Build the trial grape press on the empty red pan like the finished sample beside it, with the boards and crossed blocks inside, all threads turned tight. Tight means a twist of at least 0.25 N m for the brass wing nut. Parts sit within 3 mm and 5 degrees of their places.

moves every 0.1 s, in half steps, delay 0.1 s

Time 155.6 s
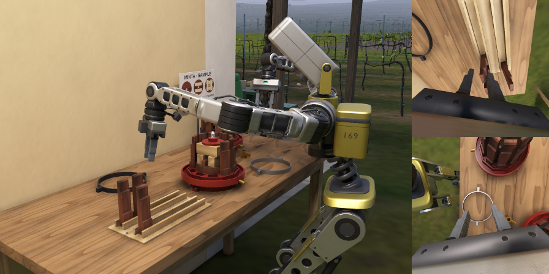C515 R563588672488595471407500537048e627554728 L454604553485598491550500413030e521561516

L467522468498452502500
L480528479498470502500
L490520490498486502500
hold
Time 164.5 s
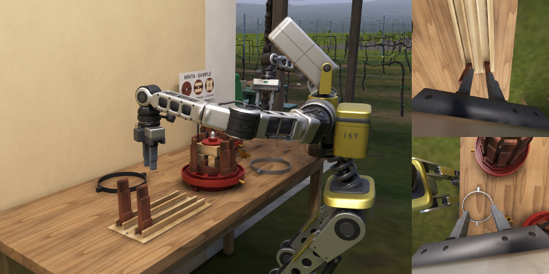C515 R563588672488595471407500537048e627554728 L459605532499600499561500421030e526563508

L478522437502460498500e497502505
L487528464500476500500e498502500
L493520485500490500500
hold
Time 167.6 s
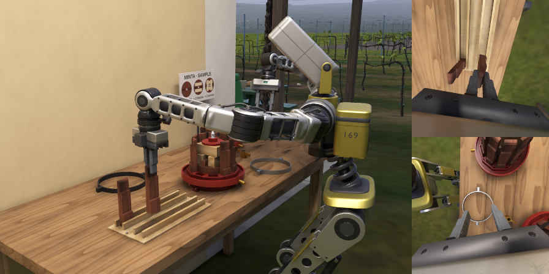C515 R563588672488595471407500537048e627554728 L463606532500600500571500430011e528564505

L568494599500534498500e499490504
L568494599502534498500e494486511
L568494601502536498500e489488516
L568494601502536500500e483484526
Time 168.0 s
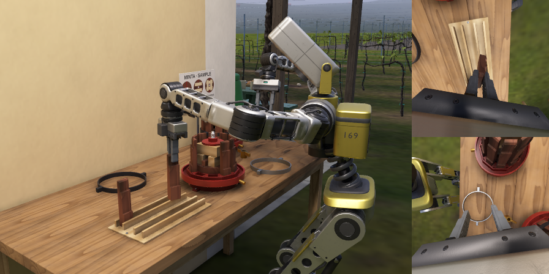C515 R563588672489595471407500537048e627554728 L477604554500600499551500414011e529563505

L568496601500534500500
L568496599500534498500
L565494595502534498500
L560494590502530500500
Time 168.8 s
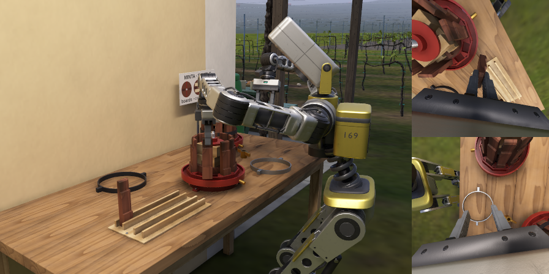C515 R563588672488595471407500537048e627554728 L504602593499600499506499400011e519556523

L514498520500508498500
L506498511
hold
hold
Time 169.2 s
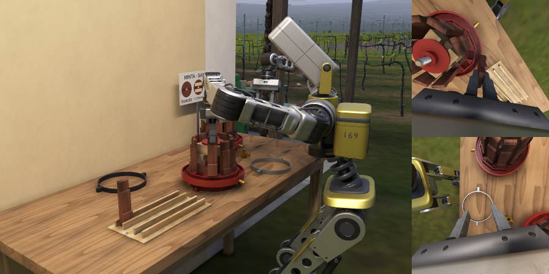C515 R563588672488595471407500537048e627554728 L507602598500600500500500400011e517554527

hold
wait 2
L500506522
L501514545
L502514551500502500500
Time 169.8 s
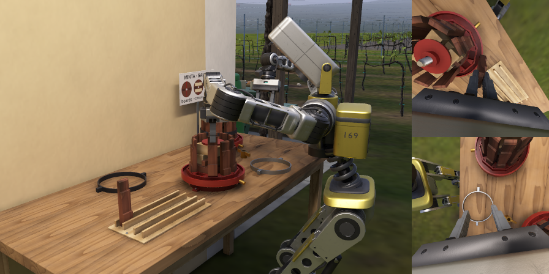C515 R563588672488595471407500537048e627554728 L507602599500600500500500400011e517554529

L502510540
L501508526
L501510514
L499516504
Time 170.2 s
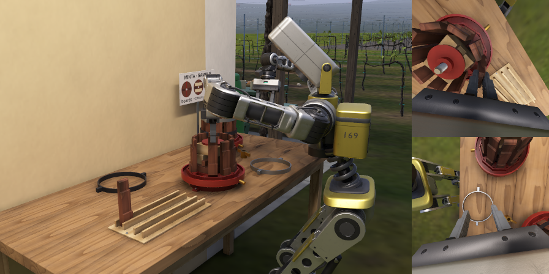C515 R563588672488595471407500537048e627554728 L508605608500600500499500400011e514554537

L500524500
L500528500
L500526502
L500514502
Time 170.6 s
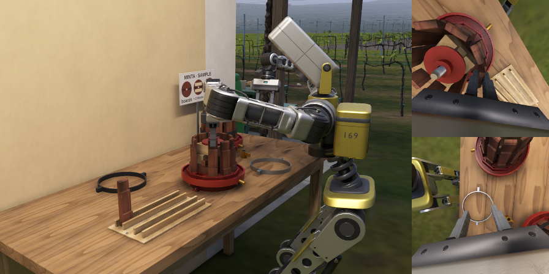C515 R563588672488595471407500537048e627554728 L508610609500600500499500400011e514556537

L500504500
hold
hold
L500502500500500500512
hold
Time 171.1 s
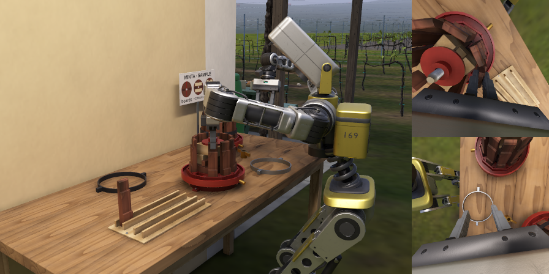C515 R563588672488595471407500537048e627554728 L508611609500600500499500400011e513557537

hold
hold
L500488500
L500464500
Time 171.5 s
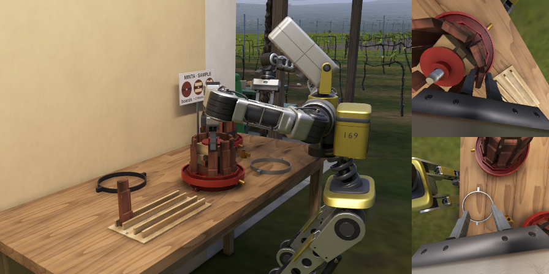C515 R563588672488595471407500537048e627554728 L508612609500600500499500400023e513557537

L495446495500506500500
L487440486500516498500
L466454464499534494500
L442480434498556488500
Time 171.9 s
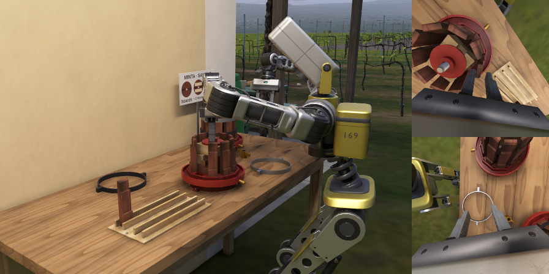C515 R563588672488595471407500537048e627554728 L506601608501600500493500400023e515554537

L424500413495570487500e506520458
L418508404493576487500e504520469
L418510404491578487507e506506478
L414512405490580490500e508488490
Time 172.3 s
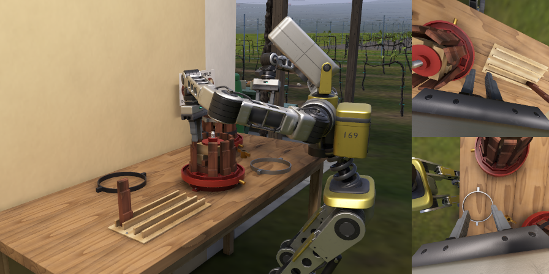C515 R563588672488595471407500537048e627554728 L491599591509599495448500415023e516557529

L412508403488580492500e506482499
L412508401487580494500e502494500
L410508401485580497500
L408510402484578499500
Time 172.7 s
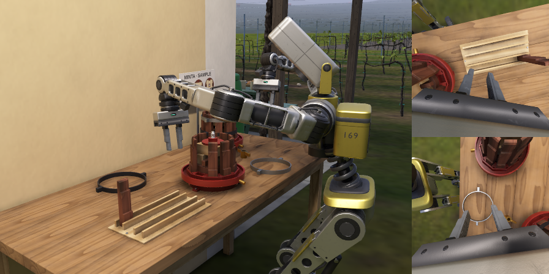C515 R563588672488595471407500537048e627554728 L473601569510598481409501459030e517556528

L408508404484578501500
L406508404484580503500
L407510408485578505500
L412512415485572507500
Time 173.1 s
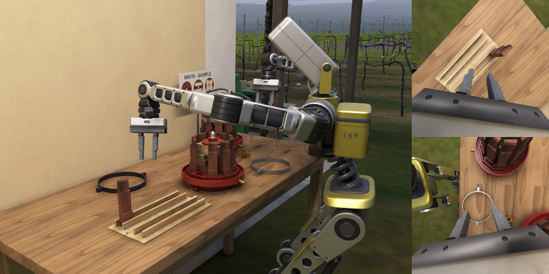C515 R563588672488595471407500537048e627554728 L453603548495595469401501516030e516558527

L430516434487560507500
L453528456491542506500
L471526479495522505500
L489514494498508502500
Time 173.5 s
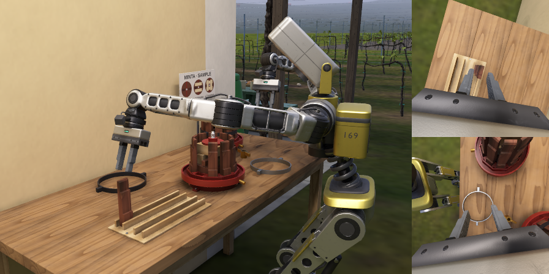C515 R563588672488595471407500537048e627554728 L438608533478592467418501557030e517561524

hold
hold
hold
hold
L500506502500500502500
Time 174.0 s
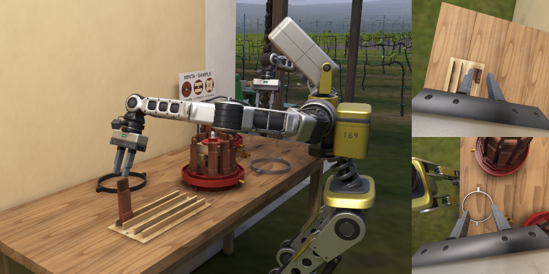C515 R563588672488595471407500537048e627554728 L437609532476591467420500559030e517562523

L502514502
L504522501
L502526502
L500530502
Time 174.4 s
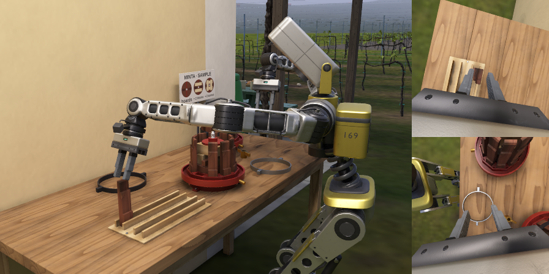C515 R563588672488595471407500537048e627554728 L437613533476591467420500559030e517563522

L500530500
L500520500
L500510500500500500470
hold
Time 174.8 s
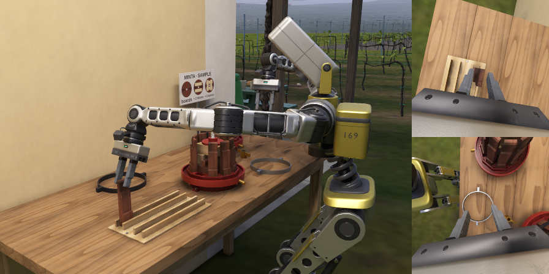C515 R563588672488595471407500537048e627554728 L437618533476591467420500559030e517565522

hold
hold
L500496500
L500476500
L502454502500502500500
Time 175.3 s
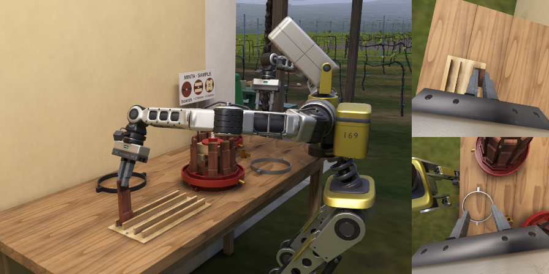C515 R563588672488595471407500537048e627554728 L437618533476591467420500559011e517565522

L509442515500510500500
L520442531500522500500
L540458559500540500500
L560478588500556500500
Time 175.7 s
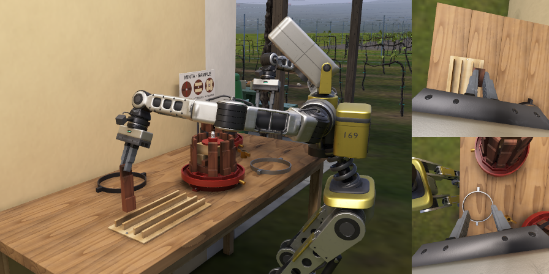C515 R563588672488595471407500537048e627554728 L441606538472591471428500569011e519561520

L570490600500564500500
L573494604500566500500
L574492606500566500500
L576494608500566498500e507490495
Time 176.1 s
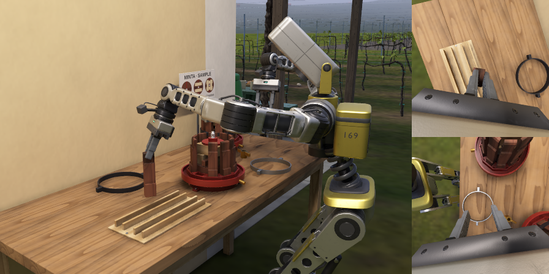C515 R563588672488595471407500537048e627554728 L456603559461591487468500595011e524560512

L576494609500566498500
L576494608502566498500
L575494604502564500500
L572494598500560500500
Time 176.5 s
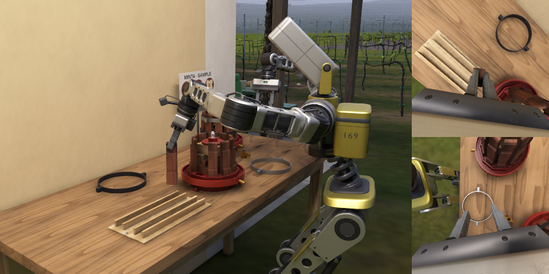C515 R563588672488595471407500537048e627554728 L472602583460591507517500599011e524558513

L563496585500554498500e487488527
L553496571500544498500e488488525
L539496552502532500500e492492520
L528498537502522500500
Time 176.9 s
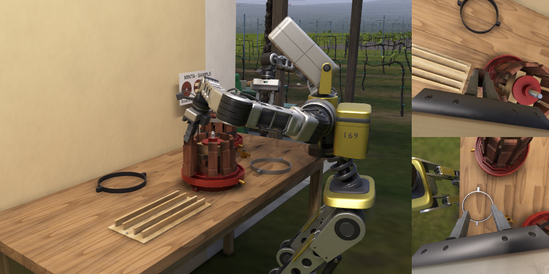C515 R563588672488595471407500537048e627554728 L485601600465591521552500585011e521556518

L516498521500514500500
L508500511500508500500
hold
hold
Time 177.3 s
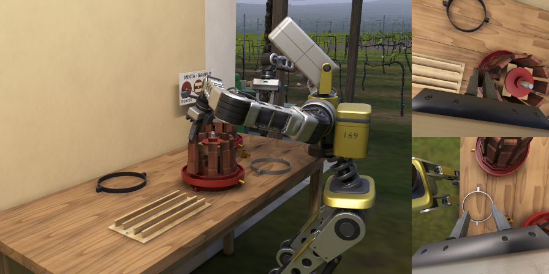C515 R563588672488595471407500537048e627554728 L489601604468591525560500580011e520556520

hold
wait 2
L512506520
L526514538
L530516541
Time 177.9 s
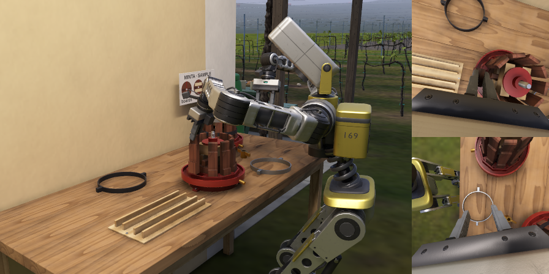C515 R563588672488595471407500537048e627554728 L490602607468591525560499580011e520556521

L525512532
L516508519
L508508511
L503516504
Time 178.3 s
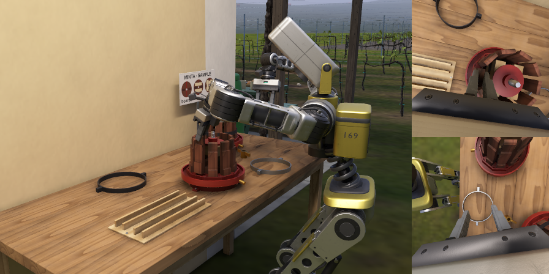C515 R563588672488595471407500537048e627554728 L495604613467591525560500580011e517555527

L502526502
L500528500
L500524502
L500514502
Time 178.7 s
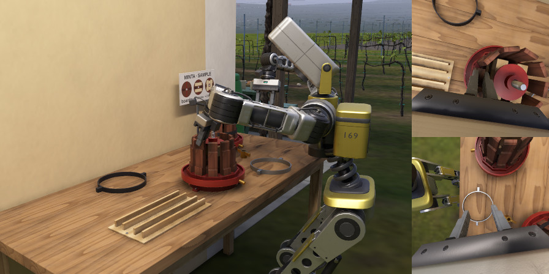C515 R563588672488595471407500537048e627554728 L495609614468591525560499580011e516557528

hold
L502502500500500500500
hold
L500502500500500500512
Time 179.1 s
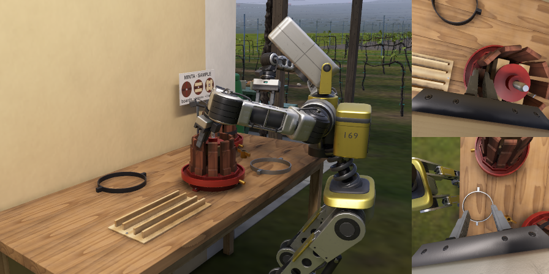C515 R563588672488595471407500537048e627554728 L495610614467591524559500580011e516557528

hold
hold
hold
L500498500
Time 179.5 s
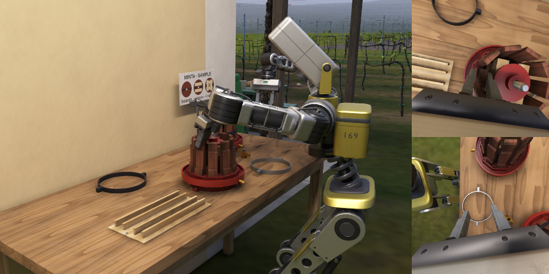C515 R563588672488595471407500537048e627554728 L495610614467591524560500580023e516557528

L500478500
L500456498500498500500
L495446487500488498500e511470496
L490452469497476496500
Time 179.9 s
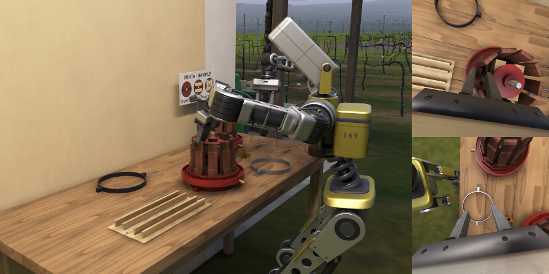C515 R563588672488595471407500537048e627554728 L495604613467591524558500581023e517556528

L480486439497452494500
L472522410497432493500
L469540392498420490500
L470546388500416490505
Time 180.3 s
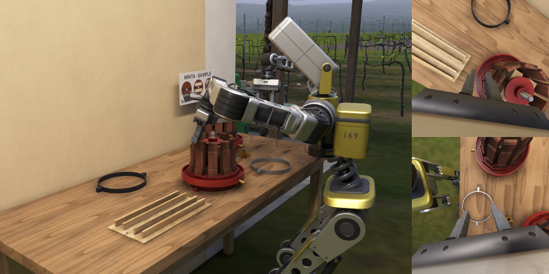C515 R563588672488595471407500537048e627554728 L490603598465593508521500598023e519553523

L470546390500414490500e516520458
L470546390502414487500e519520460
L473546391504414489500
L473546393504414491500
